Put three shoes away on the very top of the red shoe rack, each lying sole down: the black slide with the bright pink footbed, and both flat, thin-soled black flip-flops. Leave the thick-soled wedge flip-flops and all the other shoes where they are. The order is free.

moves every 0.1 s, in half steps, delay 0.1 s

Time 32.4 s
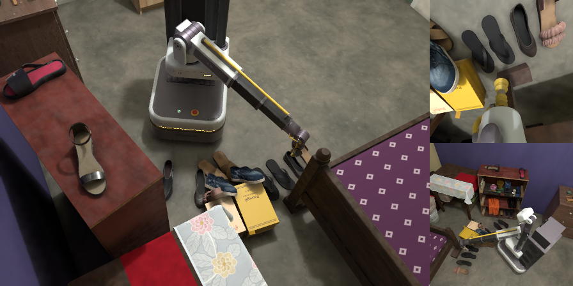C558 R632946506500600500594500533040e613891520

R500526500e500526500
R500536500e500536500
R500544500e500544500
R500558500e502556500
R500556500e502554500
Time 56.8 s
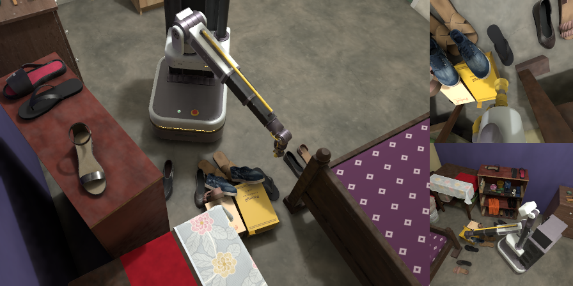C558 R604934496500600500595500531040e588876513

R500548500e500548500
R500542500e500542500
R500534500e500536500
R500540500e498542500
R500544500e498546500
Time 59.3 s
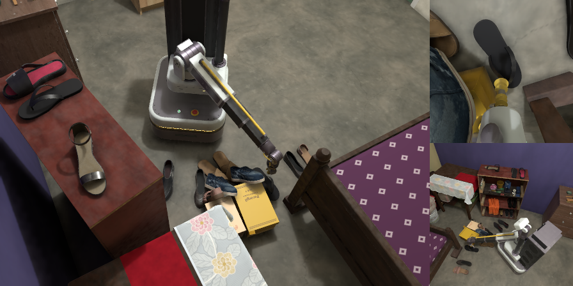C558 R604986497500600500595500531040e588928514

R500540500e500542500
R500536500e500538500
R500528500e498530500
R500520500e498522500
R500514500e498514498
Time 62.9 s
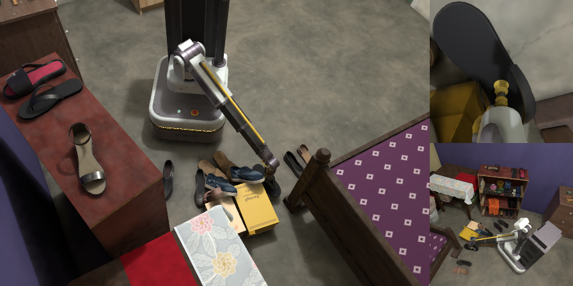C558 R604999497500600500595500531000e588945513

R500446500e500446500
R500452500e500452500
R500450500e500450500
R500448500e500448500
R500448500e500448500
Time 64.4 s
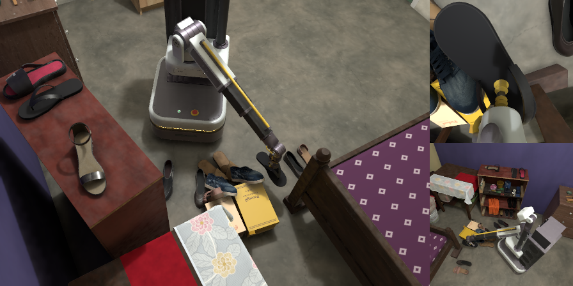C558 R604965497500600500595500531000e588907513

R500450500e500450500
R500448500e500448500
R500448500e500448500
R500450500e500450500
R500452500e500452500
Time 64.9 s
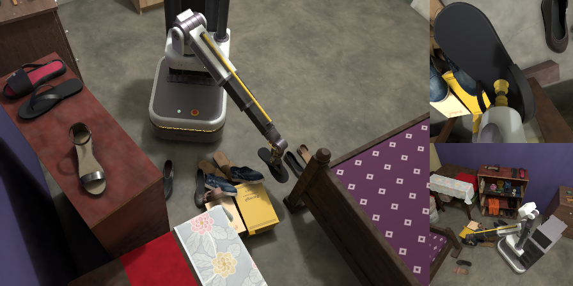C558 R604953497500600500595500531000e588894513

R500450500e500450500
R500450500e500450500
R500450500e500450500
R500452500e500452500
R500454500e500454500
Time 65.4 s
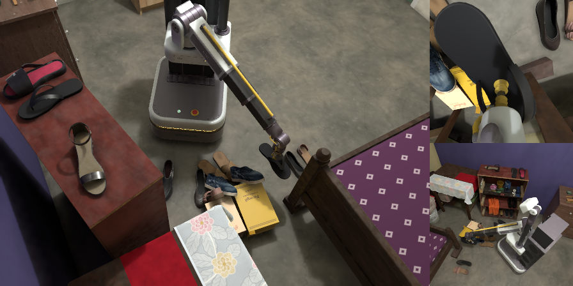C558 R604940497500600500595500531000e588882513

R500460500e500460500
R500468500e500468500
R500476500
R500484500e500484500
hold
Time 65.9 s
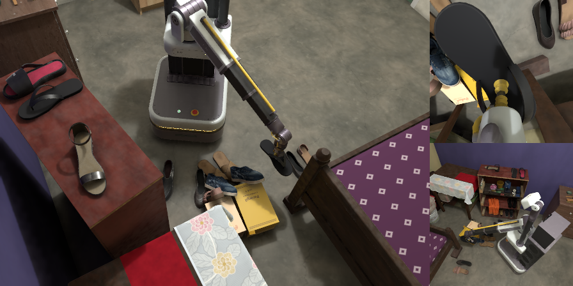C558 R604931497500600500595500531000e588873513

hold
hold
hold
hold
hold
R500478500
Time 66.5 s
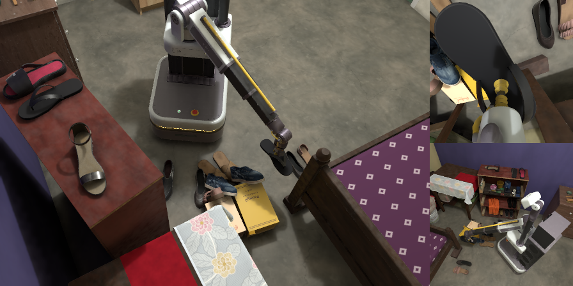C558 R604931497500600500595500531000e588872513

R498458500
R492432499
R484414499
R470398497500504500500
R460392496500506500500
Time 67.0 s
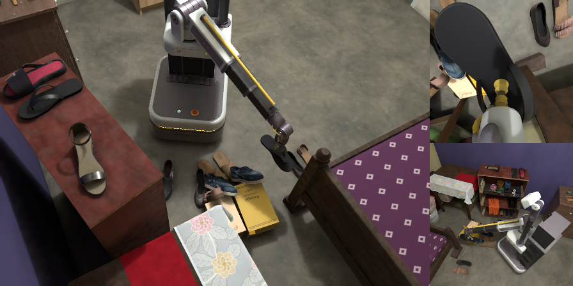C558 R602916496500600500595500531000e587861513

R450392493500508500500
R444394493500510500500
R438398492500512500500
R434400494500514500500
R430404493500516500500
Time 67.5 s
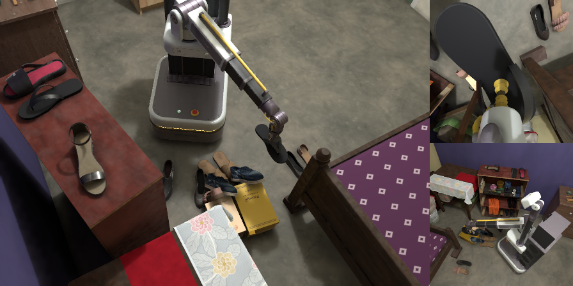C558 R589890495500600500597500522000e574838513

R425406491500518500500
R423412491498520500500
R419414490498520500500
R417416490498522498500
R417416490498524498500
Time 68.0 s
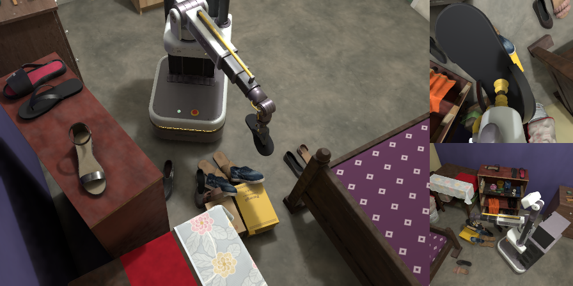C558 R569867493501600499600499506000e557818514

R417416490496524498500
R415418490496524500500
R415418490496526500500
R414418492496528498500
R415418490496528498500
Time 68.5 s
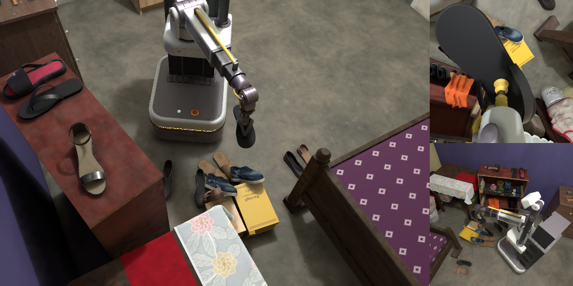C558 R548846490502600495599497484000e537800515

R415418490496528498500
R415418490496528498500
R415418490496528498500
R415418490496528500500
R415418490496528500500
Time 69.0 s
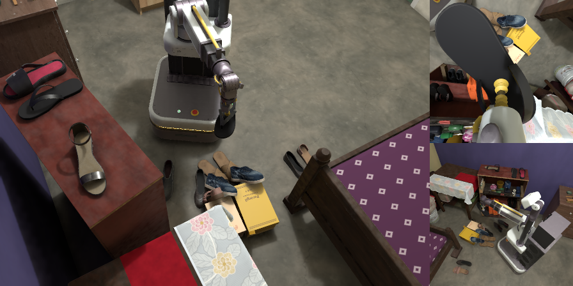C558 R526825488504600491592493461000e518783515

R417418490496528500500
R415418490496528498500
R415418490496528498500
R413418490496526500500
R415420488498526500500
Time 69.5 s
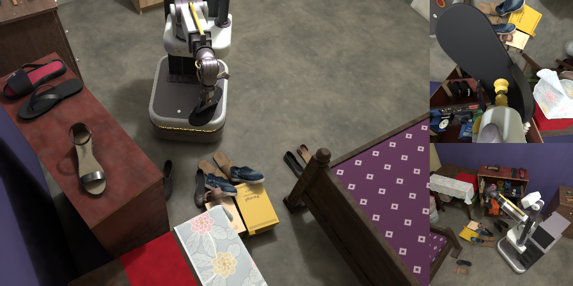C558 R504805485503599487579490440000e501766515

R413422486498526500500
R411424486498524500500
R409424485500524500500
R405426481500522500500
R406430479500522500500
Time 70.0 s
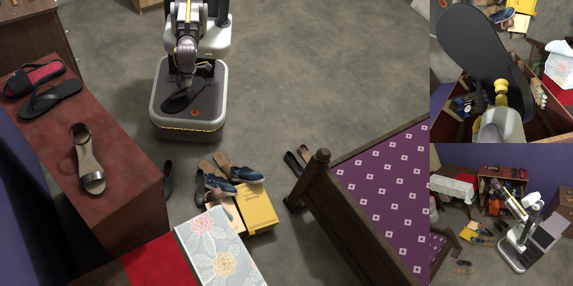C558 R482785482500599486564489424000e483750512

R404434477500520500500
R404436477500518502500
R402440473500516502500
R400444471500514502500
R399450466500512500500
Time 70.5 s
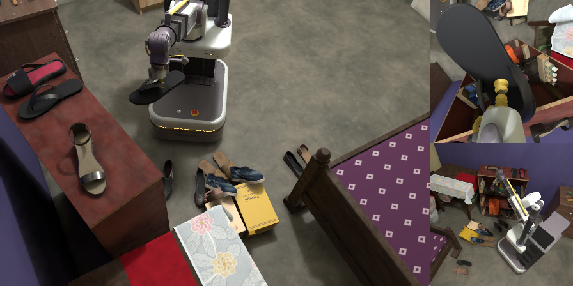C558 R458769476498599485552489415000e464735506

R397452466502510502500
R395456462502508502500
R393464460500506502500
R394472456500504502500
R394476454502502502500
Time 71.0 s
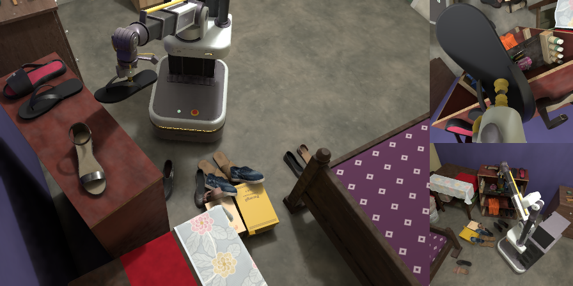C558 R431759467496599486545489411000e442724495

R394484450506502501500
R392490448510500499500
R395498444512500497500
R397502442513500495500
R397506444513500495500
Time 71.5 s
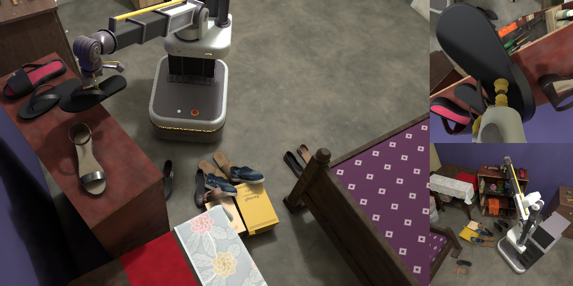C558 R405756454497600493545495411000e418719479

R401510447511500495500
R416518454506500497500
R429532461504500498500
R452546473
R473556485
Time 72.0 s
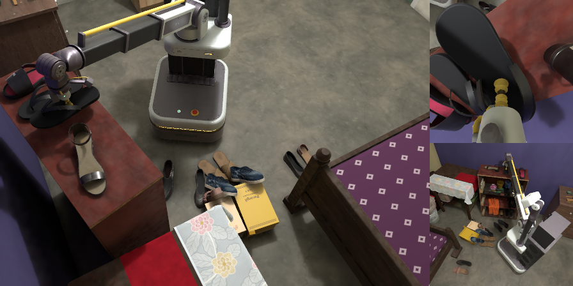C558 R383761442500600500545500410000e395722463

R490556495
R498546498
R500534500
R500524500
R500514500
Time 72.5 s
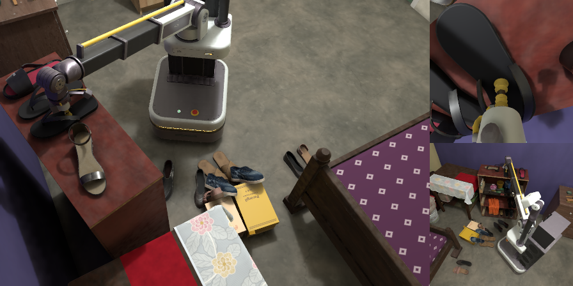C558 R380773441500600500545500410000e392733461

hold
R500506500
hold
hold
R500502500500500500530
R500498500
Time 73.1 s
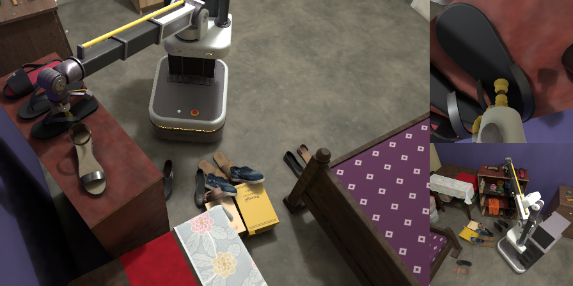C558 R381774441500600500545500410000e392734461

R500486500
R500468500
R500446500
R502430502
R515424511496500502500
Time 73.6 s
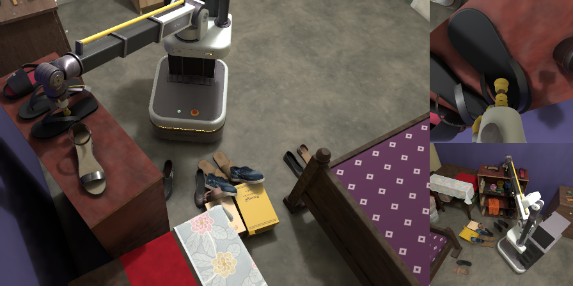C558 R380766441500600500545500410040e392729461

R530430525492500503500
R550438543487500507500
R563448556483500508500
R572460565481500508500
R574468565483500506500
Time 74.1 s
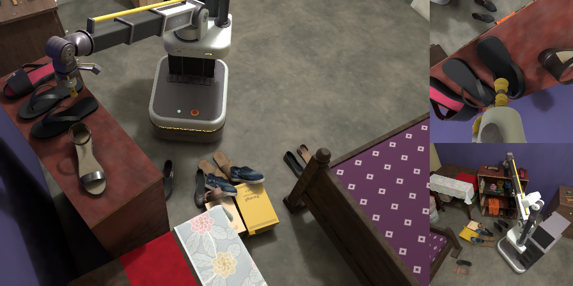C558 R391750450495599490545493411040e402715472

R567476558487500505500
R556478549492500503500
R541484536496500502500
R530488525498500502500
R517494514
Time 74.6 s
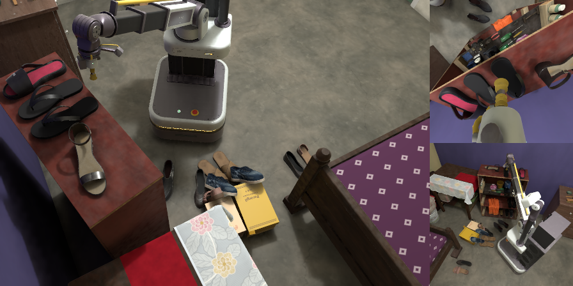C558 R406745462491598481545487412040e418711490

hold
hold
hold
hold
hold
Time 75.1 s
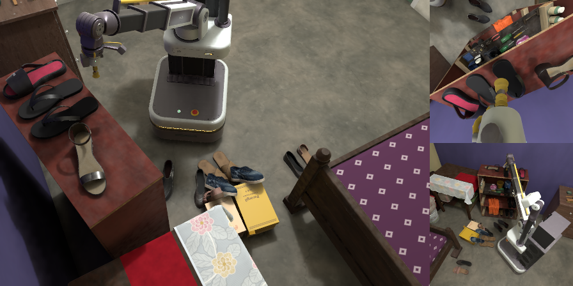C558 R407744464491598481545487412040e420710492

hold
hold
hold
hold
hold
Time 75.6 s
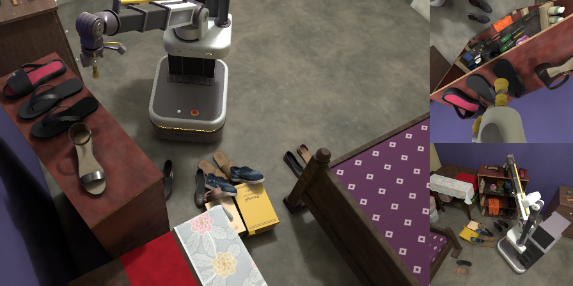C558 R407744464491598481545487412040e420710492

done
